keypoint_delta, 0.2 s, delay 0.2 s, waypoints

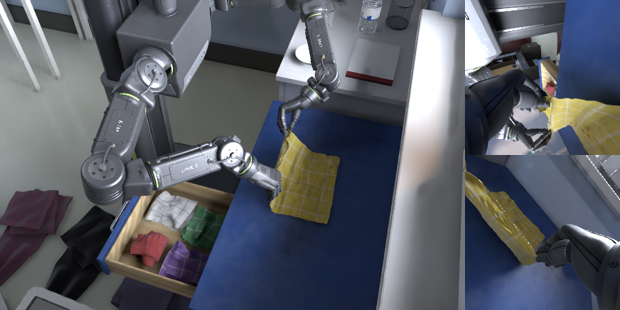R 72 1014 715, 8 100 -1, 99 -8 -11, 0, tips 10 36 105, 17 41 105, 3 41 106, -11 38 102, -23 40 91. L 132 1012 924, -18 57 -80, 96 -8 -27, 0, tips 12 -35 106, 17 -43 106, 2 -40 106, -10 -38 102, -23 -40 91. Base. Camera 1217, -2 77 64, 100 3 0

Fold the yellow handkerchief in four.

R541487492479500503479503503t505523490i499486494m501493495r500500500l500500500 L526488492507510508497500502t504474489i500514494m502508495l500500500 B500500500
